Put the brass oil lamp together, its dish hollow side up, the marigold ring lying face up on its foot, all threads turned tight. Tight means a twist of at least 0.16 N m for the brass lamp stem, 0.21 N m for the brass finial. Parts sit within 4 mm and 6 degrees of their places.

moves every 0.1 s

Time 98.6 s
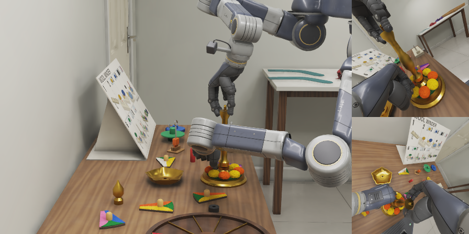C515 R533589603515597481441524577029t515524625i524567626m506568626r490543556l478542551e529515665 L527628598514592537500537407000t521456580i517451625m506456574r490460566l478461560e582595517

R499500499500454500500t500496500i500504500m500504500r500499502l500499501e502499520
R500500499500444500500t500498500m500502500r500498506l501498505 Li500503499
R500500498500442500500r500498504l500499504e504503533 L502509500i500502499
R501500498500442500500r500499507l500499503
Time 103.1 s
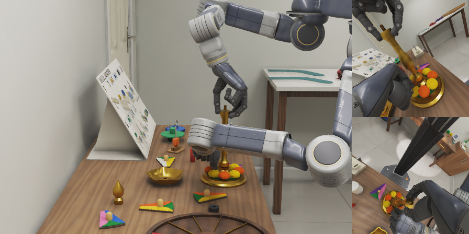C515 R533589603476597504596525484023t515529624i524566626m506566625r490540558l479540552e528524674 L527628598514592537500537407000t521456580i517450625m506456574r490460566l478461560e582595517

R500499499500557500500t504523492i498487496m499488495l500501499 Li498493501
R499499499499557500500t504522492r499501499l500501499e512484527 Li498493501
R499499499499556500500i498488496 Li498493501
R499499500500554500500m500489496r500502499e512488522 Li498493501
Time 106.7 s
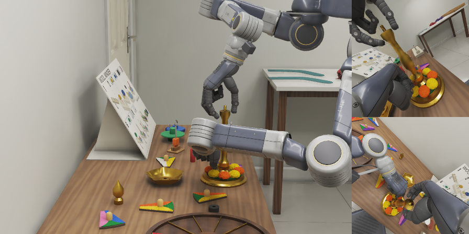C515 R533589602524597505405524480035t515522624i523571625m506572626r490541562l479539557e531520680 L527628598514592536500537407000t521456580i517449625m506456574r490460566l478461560e582595517

R501500499500444500500r500500502l500500502e507514532
R501500500500446500500r500500502l500500502
R502500500500448500500e504520521
R502500500499449500500r500499501
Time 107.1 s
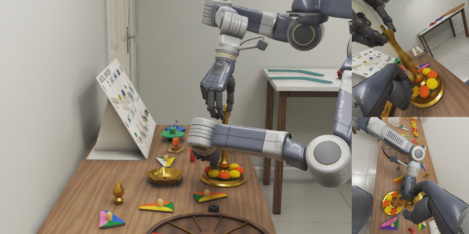C515 R533589602513597521449525417035t515522624i523571625m506572626r490541565l479539559e533527692 L527628598514592536500537407000t521456580i517449625m506456574r490460566l478461560e582595517

R502500500499448500500r500499501
R503500501500447500500e497522499
R503500501500446501500
R502500501500444501500r500500501
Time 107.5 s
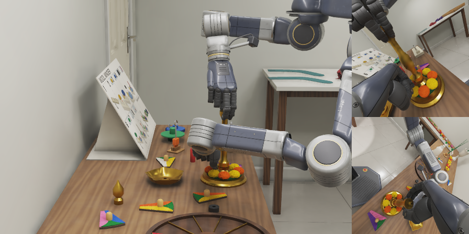C515 R533589602494597523524524406035t515522624i523571625m506572626r490540565l479539559e532537692 L527628598514592536500537407000t521456580i517449625m506456574r490460566l478461560e582595517

R502500502500442500500e490516479
R502500502500442500500 Li498494501
R502500502500442500500e491507473
R502500503500441500500
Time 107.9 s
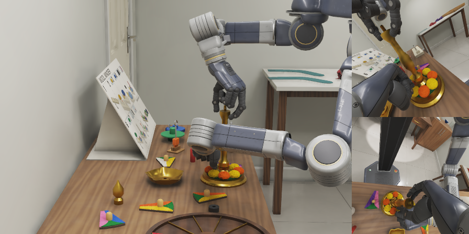C515 R534589603479597510588524459035t515522624i523571625m506572626r490540566l479539559e528543681 L527628598514592536500537407000t521456580i517449625m506456574r490460566l478461560e582595517

R501500503500441501500e493499471
R500501503499442501500e494485473 L502509502e499503502
R499500503500442500500e497463476 Le499504501
R499499502500442500500e501452476
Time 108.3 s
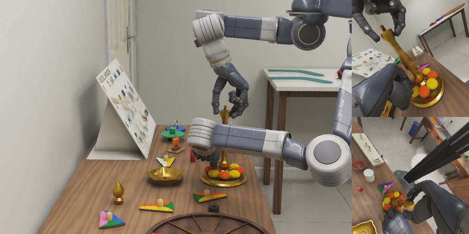C515 R533589603478597490588524542035t515522624i523571625m506572626r490540566l479539559e526535670 L527628598514592537500537407000t521456580i517450625m506456574r490460566l478461560e582595517

R499499502500445500500e503463480 L502508502i498493501
R499500502500454500500e502482486
R499500502500465500500
R500500502500478500500
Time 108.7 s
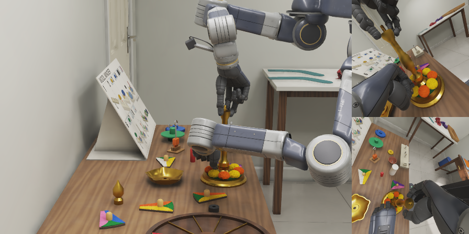C515 R533589603489597479546524585035t515522624i523571625m506572626r490540566l479539559e526525663 L527628598514592536500537407000t521456580i517449625m506456574r490460566l478461560e582595517

R500500501500489500500
R500500501500496500500 L502509502
hold
hold
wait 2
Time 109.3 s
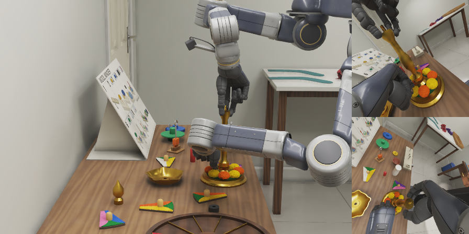C515 R533589603490597478541524588035t515522624i523571625m506572626r490540566l479539559e526526663 L527628598514592537500537407000t521456580i517449625m506456574r490460566l478461560e582595517

R500500501499500500500 Li499494501
R500501502
Re501497500
hold
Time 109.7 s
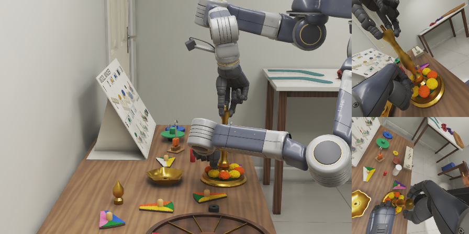C515 R533590603490597478541525588035t515522624i523571625m506572626r490540566l479539559e526525663 L527628598514592537500537407000t521456580i517449625m506456574r490460566l478461560e582595517

hold
Rt500503500i500497500m500497500
R500499501500501500500t500505500i500495500m500494500
Rt500505500
R501499501500501500500t500505500i500495500m500494500 Li499495501
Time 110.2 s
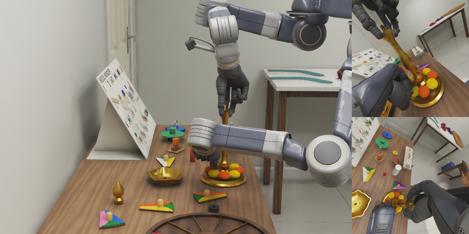C515 R533589603490597478542524588028t515525625i523567625m507568626r490540566l479539559e526525663 L527628598514592537500537407000t521456580i517449625m506456574r490460566l478461560e582595517

R501500501500503500500t500501500i500499500m500498500
R501500500500505500500t501513496i499494498m499493497r500500498l500500499
R501500500500508500500t503526491i499489496m499488494r500500497l500500497
R501500500500515500500t504533487i498485495m499484492l501500497
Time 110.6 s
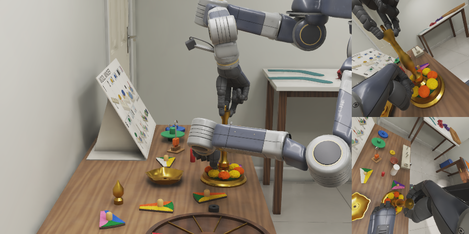C515 R533589603488597479548524584024t515527624i524566625m506566625r490540565l478539558e526525663 L527628598514592537500537407000t521456580i517450625m506456574r490460566l478461560e582595517

R501499500500532500500t502524492i499489497m500488495r500500497e500501507
R502499500500548500500t502521493m500489496r500500497l501501498e501499514
R502499499499555500500t502521493l501501498
R501499499499557500500r500500497l500500498e503499524
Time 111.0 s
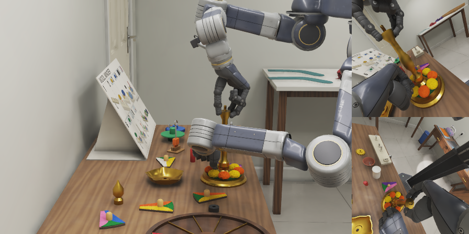C515 R533590603478597490589524539023t515528624i524566625m506566625r490540561l479540555e527526668 L527628598514592537500537407000t521456580i517450625m506456574r490460566l478461560e582595517

R501499499500557500500t502521493r500500497l500500498
R500499498500557500500e507492528
R500499498499557500500t502520494i498490497r499501497l500501498 Li499494501
R499499499500557500500e511486526
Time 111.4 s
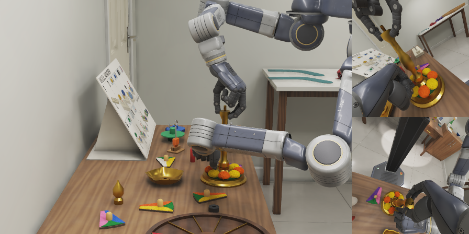C515 R534590603478597511587524458023t515528624i524566625m507566625r490541558l479540553e530523680 L527628598514592537500537407000t521456580i517450625m506456574r490460566l478461560e582595517

R498499499500555500500e513479522
R498499499499553500500t502521493r500501499l500501499e513483520
R498499499499550500500t502524492i498488496m499487495e509496518
R498499500500548500500r500501499l500501499e506503517
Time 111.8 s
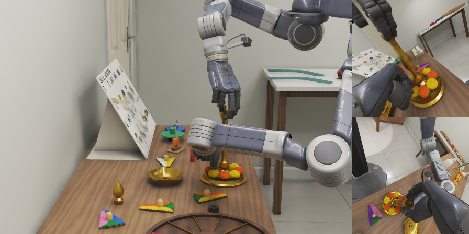C515 R534590603493597523530524408023t515528624i524566625m506566625r490542557l478542551e535517689 L527628598514592537501537407000t521456580i517449625m506456574r490460566l478461560e582595517

R497499500500548500500t502519494i498490497m499489496r500501499e504503511
R497499500500548500500t502521493i498489497m500489495e502503506
R498499501500548500500r500501499e499505501
R498499501500549500500t502524491i498488496m500488495e496505495
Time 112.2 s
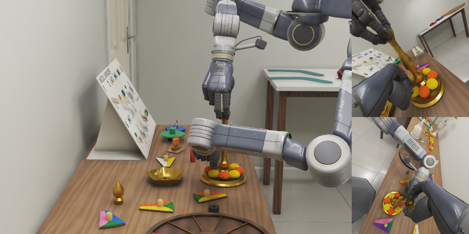C515 R533590603510597522462524411023t516528624i524566625m506566625r490543556l478542551e536519692 L527628598514592537500537407000t521456580i517449625m506456574r490460566l478461560e582595517

R498499501500550500500t501522492e492509489
R498499502500552500500t501521493i498489497m499489496e491506482
R498499502501554500500t502524492i498488496m499487495
R498499502501555500500t502523492m499488495
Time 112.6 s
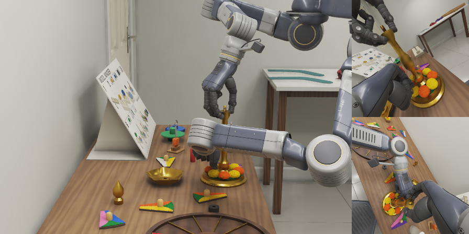C515 R533590603523597509411525463023t515528624i524565625m506566625r490543556l478542551e532520685 L527628598514592537500537407000t521456580i517449625m506456574r490460566l478461560e582595517

R499499503500557500500t502526491i498487496m500487495e494488466
R500499503500558500500t503529489i497487496m500486494 L502508502
R500499503501557500500t503530489i497486496m500485494e495495467
R501499503501552500500 L502509502
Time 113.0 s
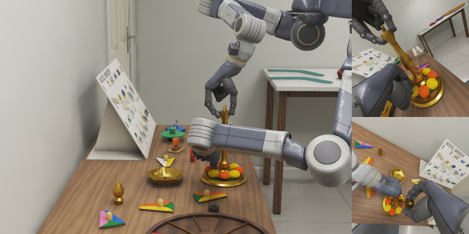C515 R533590603522597489413524543023t514528624i523565625m507566625r490543556l478542551e529517671 L527628598514592537500537407000t521456580i517449625m506456574r490460566l478461560e582595517

R501499503500544500500t504529489m499486494e499496480
R501499503500532499500t504528489i498487495e502492487
R501499502500519499500t504523492i499489496m499488495
R501499502500509500500t504524492
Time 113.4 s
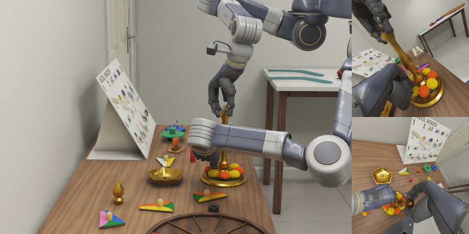C515 R533590603514597480444524579023t514528624i523565625m506566625r490543556l478542551e529515665 L527628598514592537500537407000t521456580i517449625m506456574r490460566l478461560e582596517

Rt503521494i498490497m500489496
Rt502517495i498492498m500491497
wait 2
Ri499491497m500491496
Rt502519494i499490497m500490496
R500498502
Rt503520494i498490497
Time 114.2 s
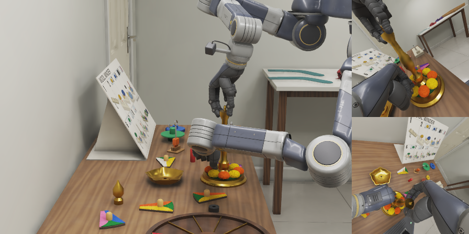C515 R533590603513597480446524581024t515528624i524566625m506566625r490543556l478542551e529515664 L527628598514592537500537407000t521456580i517449625m506456574r490460566l478461560e582596517

Rt502521493 Li499495501
Rt503522493i498489497m500489496
Rt502521493i498490497
Rt502515496i499493498m500493497 Li499496500
Rt500504499i500498499m500498499
R501498501500499500500t500499500i500501500m500501500
R500498501500496500500t500498500i500502500m500502500
R500499501500488500500t500497500i500503500m500503500
R500499500501470501500t500497500i500503500m500503500e502496508
